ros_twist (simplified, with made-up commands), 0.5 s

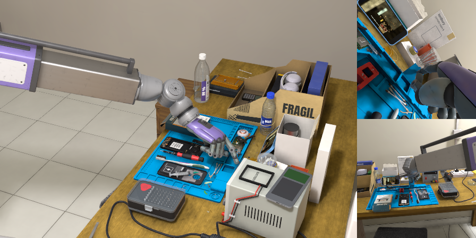R 233 -771 40, -29 -12 -95, -16 -97 17, 0, tips 33 78 94, 29 110 116, 5 29 74, -8 26 69, -19 28 64. Camera -850 -868 881, 83 15 -54, 18 -98 0

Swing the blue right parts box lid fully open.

twist: {linear: {x: -0.051, y: 0.117, z: 0.027}, angular: {x: 0.00, y: 0.00, z: 0.00}}
gripper: {position: 0.000}
thumb: {thumb_x: 0.000, thumb_y: 0.000, thumb_z: 0.000}
index: {index_x: 0.000, index_y: 0.000, index_z: 0.000}
middle: {middle_x: 0.000, middle_y: 0.000, middle_z: 0.000}
ring: {ring_x: 0.000, ring_y: 0.000, ring_z: 0.000}
little: {little_x: 0.000, little_y: 0.000, little_z: 0.000}
